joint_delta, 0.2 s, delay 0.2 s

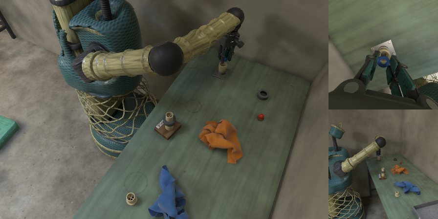R joints 122 8 75 98 121 77 -58, 612 204 116, 0 0 -100, -65 -76 -1, 29. Torso joints 414. Base. Camera 810 -811 1003, -29 51 -81, 88 48 -1

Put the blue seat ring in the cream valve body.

R486499488509483482506471 B500500500
